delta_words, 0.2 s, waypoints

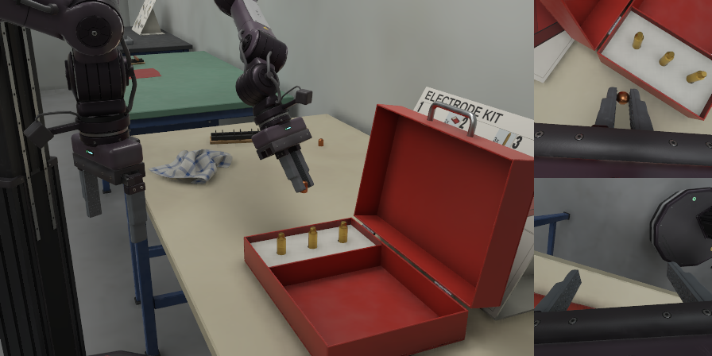R -221 340 740, 0 100 0, -70 0 71, 110. L 63 398 1019, 41 85 -34, -65 1 -76, 15. Base. Camera 1333, 0 35 94, 100 1 0

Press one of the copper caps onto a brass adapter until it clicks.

R right 0 tipaway 0 L right 33 down 2 near 70 tipnear 3 ccw 16 tipright 3 close 15 B500500500
